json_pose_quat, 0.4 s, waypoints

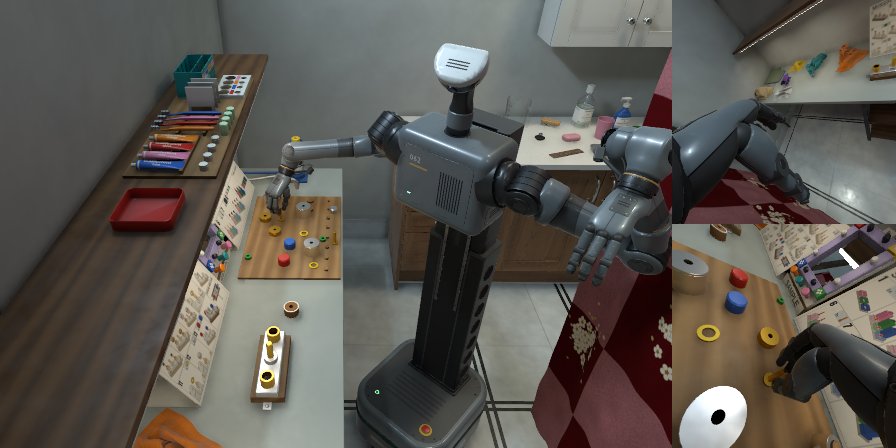R 139 -650 60, 0 1 -100, 100 7 0, 17, tips 17 30 123, 25 64 124, 6 63 125, -13 40 67. L 266 441 545, 0 0 -100, -100 0 0, 96, tips 17 13 122, 29 -106 123, 6 -107 125, -18 -107 121. Base. Camera 1124 594 1158, -58 -56 -60, -69 72 0
{"right": {"position": [0.139, -0.650, 0.060], "rotation": [0.002, -0.680, -0.733, -0.003], "gripper": 0.017, "thumb": [0.017, 0.030, 0.123], "index": [0.025, 0.064, 0.124], "middle": [0.006, 0.063, 0.125], "ring": [-0.013, 0.040, 0.067]}, "left": {"position": [0.266, 0.441, 0.545], "rotation": [0.001, 0.707, -0.707, 0.001], "gripper": 0.096, "thumb": [0.017, 0.013, 0.122], "index": [0.029, -0.106, 0.123], "middle": [0.006, -0.107, 0.125], "ring": [-0.018, -0.107, 0.121]}, "base": [0.000, 0.000, 0.000]}

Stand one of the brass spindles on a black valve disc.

{"right": {"position": [0.138, -0.650, 0.058], "gripper": 0.008, "thumb": [0.017, 0.034, 0.123], "index": [0.025, 0.058, 0.124], "middle": [0.006, 0.058, 0.123], "ring": [-0.013, 0.040, 0.068]}}
